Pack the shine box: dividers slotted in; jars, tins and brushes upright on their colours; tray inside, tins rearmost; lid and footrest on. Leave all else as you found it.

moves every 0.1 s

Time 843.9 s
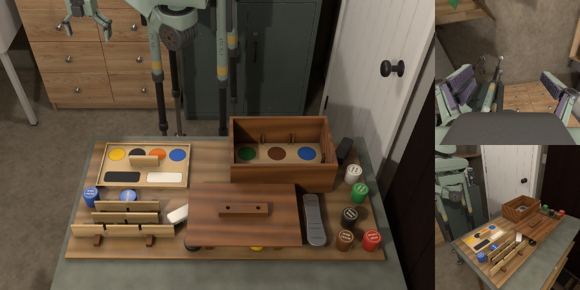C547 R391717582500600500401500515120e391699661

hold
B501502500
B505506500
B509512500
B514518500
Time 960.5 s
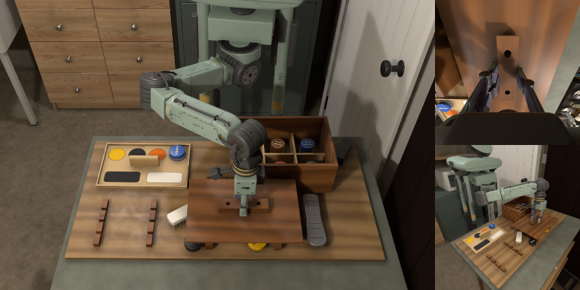C547 R514746434500600500499500400032e456706500

R486452500e504479507
R471462501e495485513
R457479501e486494517
R448491501e481501519
R445498500e480504520
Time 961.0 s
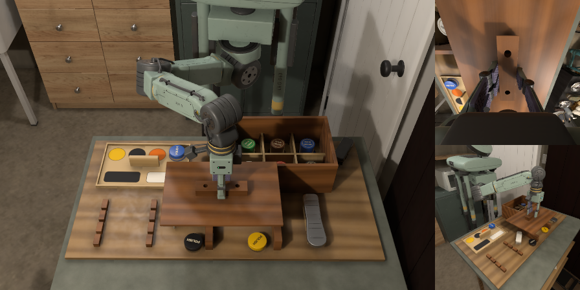C547 R497730435500600500500500400032e452700507

R444500501e481505519
R444501501e483505518
R445502501500501500500e485505517
R445503501e487506516
R445504501e489506514
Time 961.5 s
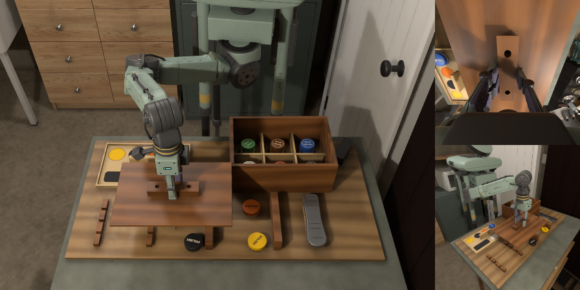C547 R466731435501600500499500400032e443703516

R445506501e491505511
R446508500e493505509
R445512500e493507508
R447515501e493510507
R453520501e494511504
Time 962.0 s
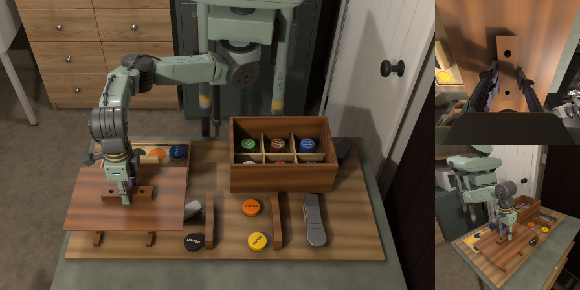C547 R436738436501600500499500400032e439708521

R459526500e495512503
R470532500e494515504
R483533500e493517504
R493526500e494515504
R499517499e497508503
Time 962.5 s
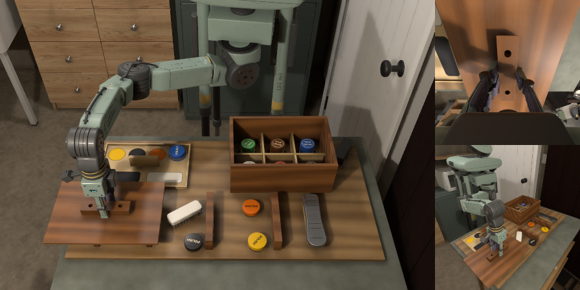C547 R422754436500600500499500400032e435716523

R501507499e499503501
R501501500
hold
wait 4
R500497501
hold
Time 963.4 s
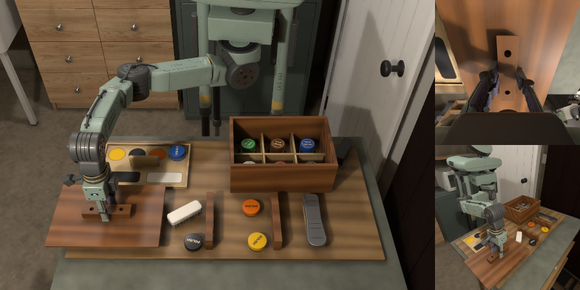C547 R423756436500600500499500400032e435717523

hold
hold
R500503500
R500508500
R500509500
R500506500
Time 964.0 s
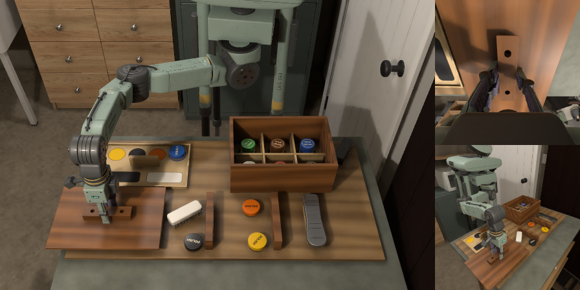C547 R423759436500600500499500400032e434719523

R500502500
hold
hold
R500501501500500500512
hold
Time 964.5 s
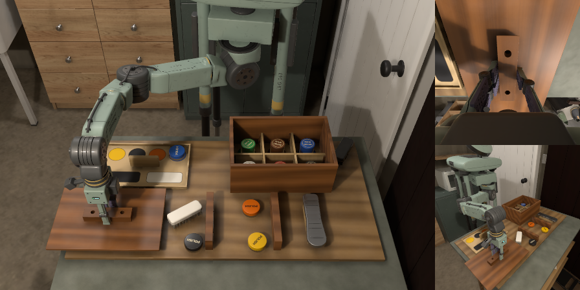C547 R423760436500600500499500400035e434719523

R500501500
hold
hold
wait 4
R500492500
R501483500
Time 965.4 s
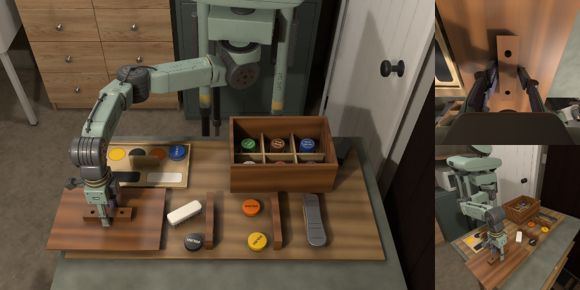C547 R422759436500600500499500400044e434719523

R507475501
R515473502e504483501
R529475503e504475506
R542481505500500500526e502479509
R551486506e501487507
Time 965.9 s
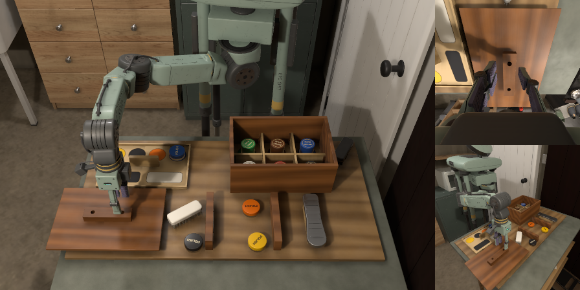C547 R435746437499600500499500400045e436709525

R553491507e502491501
R555493507e503493499
R554494506e504495496
R555496506e505495493
R555497506e507495490
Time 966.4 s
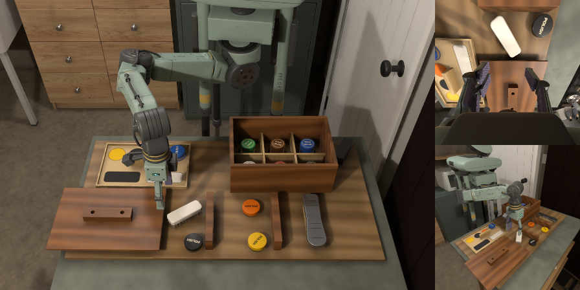C547 R464743441499600500499500400070e438705524

R554497506e508495489
R555498506e510494487
R554499506e512493485
R553500506e513494484
R554500506e515494482
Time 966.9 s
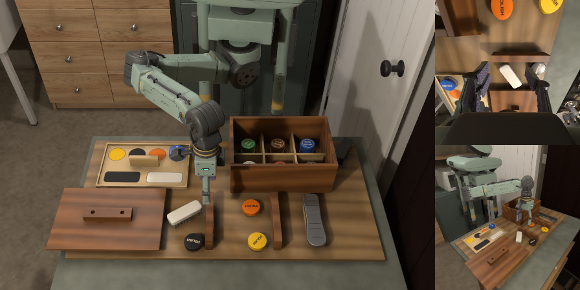C547 R493742444499600500499500400070e444701517

R554501507e517494481
R553505506e518496480
R548511506e517499480
R534520504e511505484
R519528502e503511490
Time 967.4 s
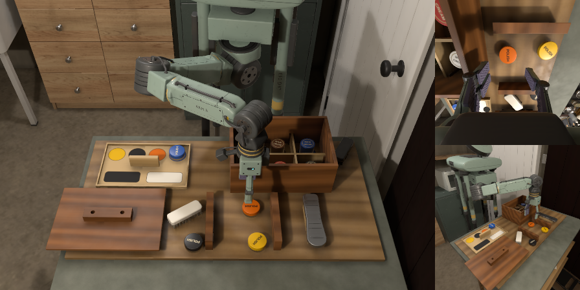C547 R518747447499600500499500400070e452700506

R507532500e497515495
R502531500e495514498
R500522500e496510499
R499510500e498504500
hold
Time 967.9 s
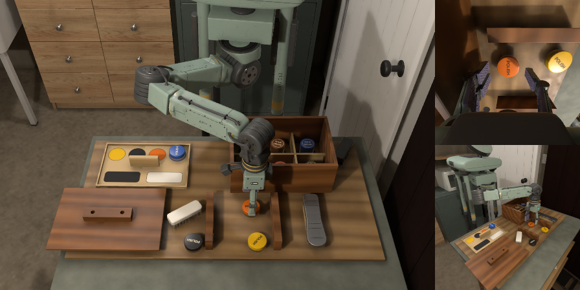C547 R520760447500600500499500400070e451706505

hold
hold
R500506499
R500512499500500500460
R500513499500500500460
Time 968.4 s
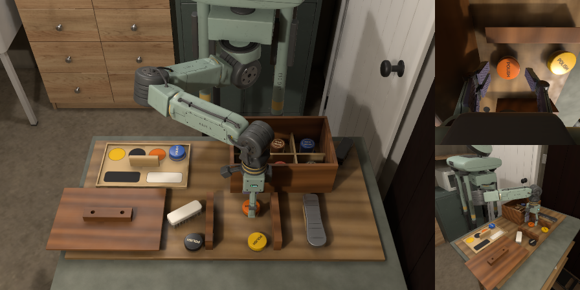C547 R520762447500600500499500400069e451707504

R500510499500500500460
R500507500500500500460
R500503500500500500460
R500500500500500500460
R500501500500500500490
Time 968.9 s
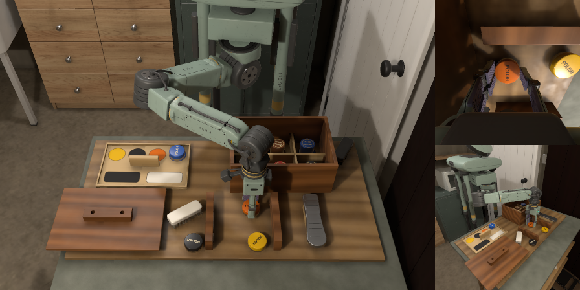C547 R520765447500600500499500400047e450709504

R500501500500500500490
R500501500500500500490
hold
hold
R500493500
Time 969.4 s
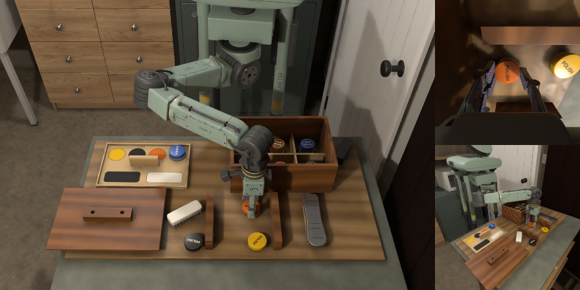C547 R520765447500600500499500400047e450709504

R500484500e502491502
R500470500e504483504
R499458501e505480505
R497450503e505479506
R493449505500498500500e503480509
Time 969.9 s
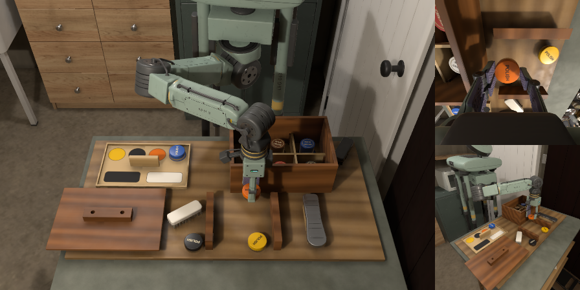C547 R519745448500600500499500400047e452700506

R485455510500495500500e497483514
R477463516500493500500e490489519
R469473522501491500500e482496525
R464485527501489500500e476504530
R459494529501487500500e472511533
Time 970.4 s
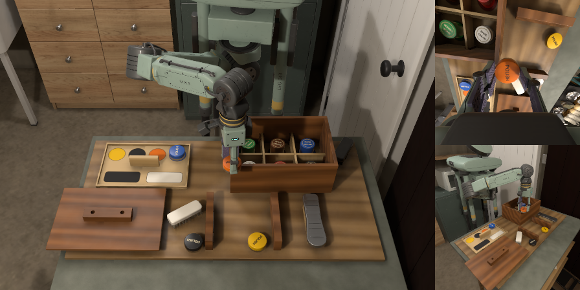C547 R504730458501600499516499401047e445696518

R457499531501486500500e472516535
R456502532501486501500e474510543
R456503532501487501500e478505548
R458504531501487500500e482502551
R457506531500487500500e486501553
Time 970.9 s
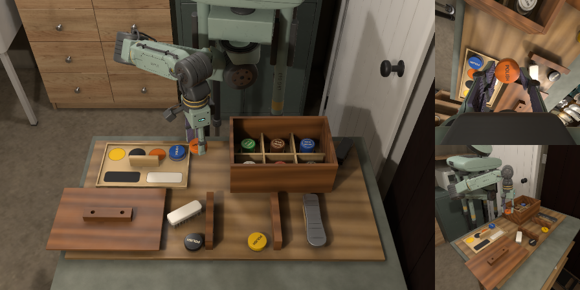C547 R481731475501600500540500408047e433701542

R457507531500487500500e490499556
R457509532501486500500e492505552
R458512530501487501500e496506550
R460515528500488501500e500504550
R463519527500488500500e502506546
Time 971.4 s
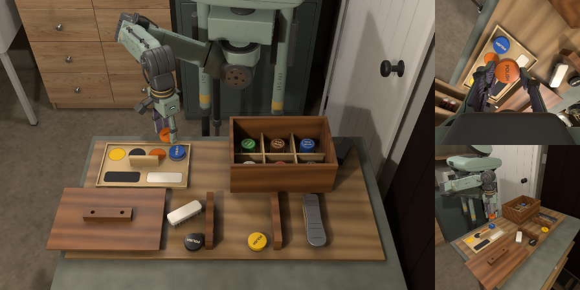C547 R459737492500600500561500420047e429703570

R466524525500489500500e503508542
R474529519501492500500e504506533
R483531513501494501500e502508522
R492525506500497501500
R497517501
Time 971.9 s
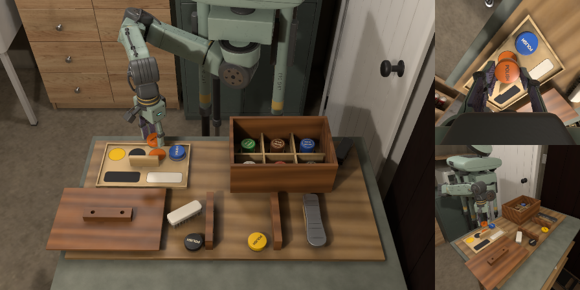C547 R449751499500600500569500428047e430708586

R499508500
R500502500
hold
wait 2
R501507500
R501515500
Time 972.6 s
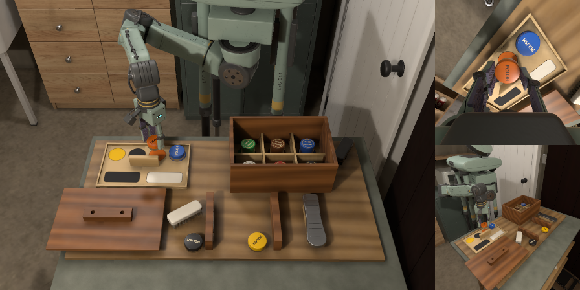C547 R449754499500600500569500428047e430710586

R501522500e498509502
R501524500e498510502
R500519500e499507501
R500511500
R500504500
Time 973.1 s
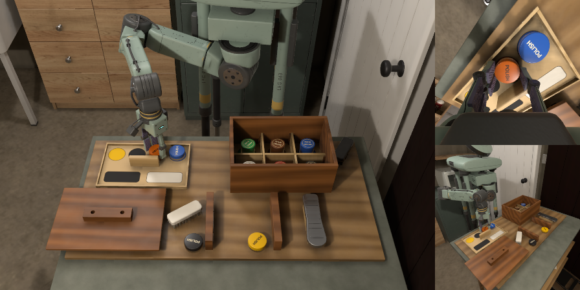C547 R449764499500600500569500428047e429715586

R500501500
hold
hold
R500501500500500500515
hold
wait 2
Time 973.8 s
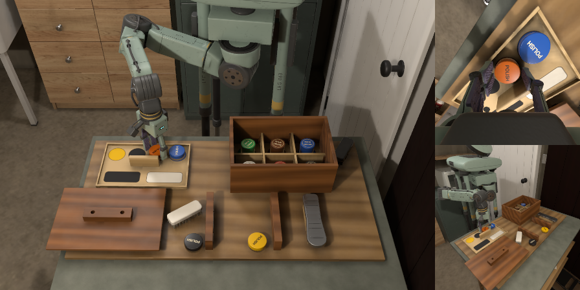C547 R449764499500600500569500428060e429715586

hold
hold
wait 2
R500492500
R500482499
R501474497
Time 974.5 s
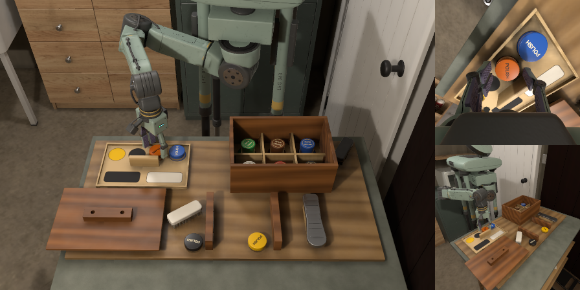C547 R449761499500600500569500428062e429713586

R503472492e502483489
R509477476500501500500e500480473
R516484461500502500508e498481456
R520491452500502500500e499484448
R520495449500502500500e502487445
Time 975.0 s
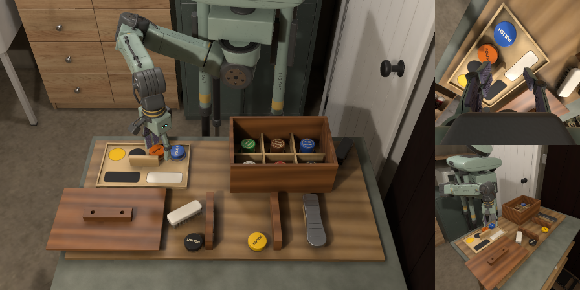C547 R455750484500600500568500426066e429704569

R521498447500503500500e505490443
R520500449499503500500e507494447
R520501449499502500500e510496448
R520501448499502500500e514497448
R521502447499503500500e517499448
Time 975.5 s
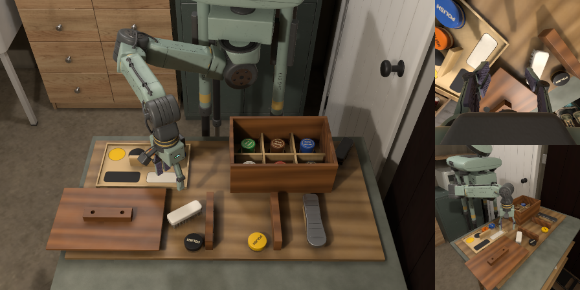C547 R466749456501600501564500423070e434700539

R521503447499503500500e520501449
R520504449499502501500e522503452
R520506449499502501500e525506453
R519509451499503500500e526508456
R517513455e525510462
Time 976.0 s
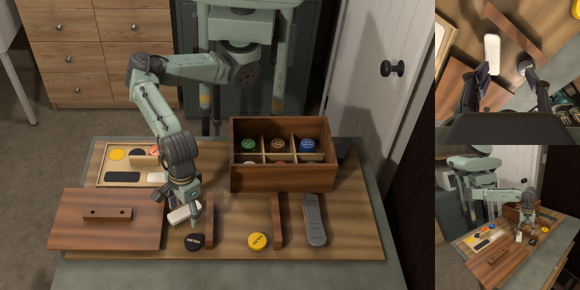C547 R477752428501600501560501420070e447703512

R511517469
R506521483499501500500
R501517493
R500510498
hold
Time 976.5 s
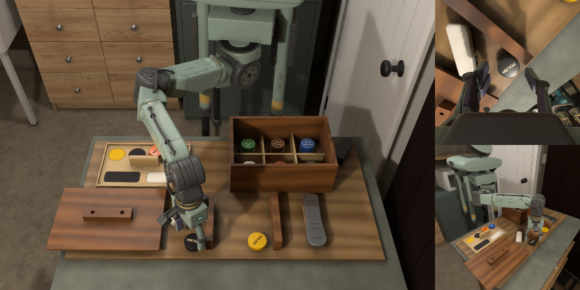C547 R481760419501600501559500419070e451708504

hold
hold
hold
R501506500
R502511499499500501460
R501513499500500501460
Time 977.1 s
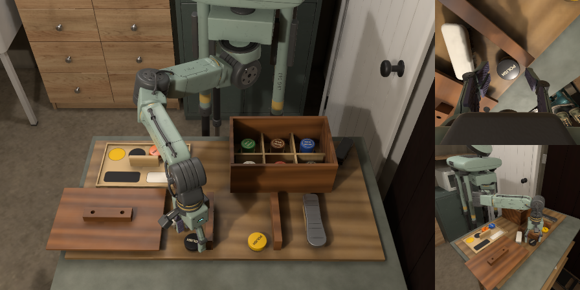C547 R481762419500600500559500419070e451709504

R500511499500500500460
R500507500500500500460e499501501
R500503500500500500460e500498501
R500500500500500500460
R500500500500500500490
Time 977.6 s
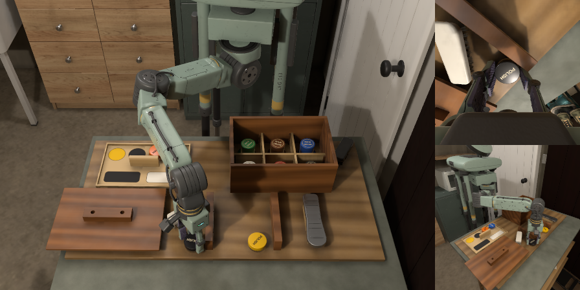C547 R481765419500600500559500419048e450710504

R500500500500500500490
R500500500500500500490
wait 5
R500501499
hold
R500501500
hold
R500500500
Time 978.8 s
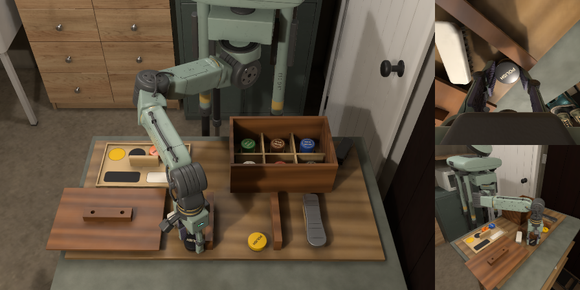C547 R481765419500600500559500419047e450710504

R500494500
R500485500
R500472500
R499464502e506482502
R494466510500499500500e500480510
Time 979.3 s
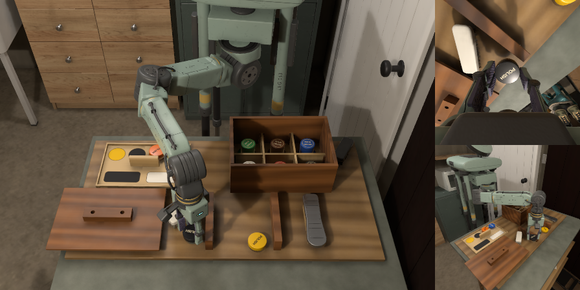C547 R481753419500600500559500420047e452705504

R488472521500498500500
R480483533500497500500
R475491541501496500500
R473496545501496499500e473496543
R473499545501496499500e476496545
